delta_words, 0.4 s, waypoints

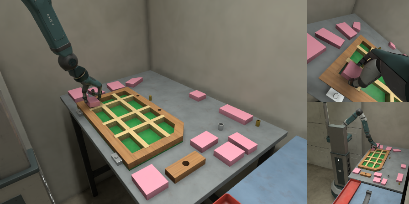R -319 464 906, -21 98 0, 80 17 58, 29, tips 14 15 125, 15 75 125, 6 44 67. Base. Camera 524, -2 48 88, 100 5 0

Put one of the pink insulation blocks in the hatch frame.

R left 4 down 5 away 4 tipaway 0 close 15t500506500i501494499m500500500
